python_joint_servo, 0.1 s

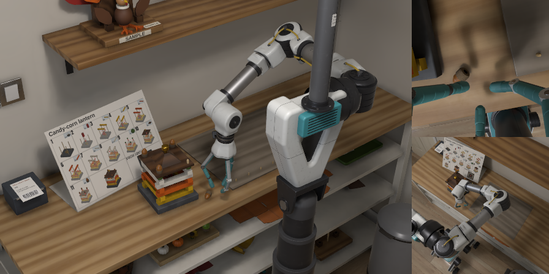R joints 92 14 -119 108 -101 59 48, 352 59 53, 4 7 -100, -65 -76 -8, 34, tips 0 -25 199, 19 11 199, -20 11 198. Torso joints 431. Base. Camera -1100 1053 1482, 69 -45 -57, -54 -84 0
arm.servo_j([1.610, 0.237, -2.079, 1.883, -1.761, 1.022, 0.837])
arm.gripper.move(0.034)
arm.move_thumb(0.000, -0.025, 0.199)
arm.move_index(0.019, 0.011, 0.199)
arm.move_middle(-0.020, 0.011, 0.198)
torso.move(0.431)
base.move(0.000, 0.000, 0.000)

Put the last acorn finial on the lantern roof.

arm.servo_j([1.642, 0.193, -2.095, 1.881, -1.759, 1.026, 0.642])
arm.gripper.move(0.031)
arm.move_thumb(0.000, -0.023, 0.199)
arm.move_index(0.019, 0.011, 0.198)
arm.move_middle(-0.019, 0.011, 0.198)
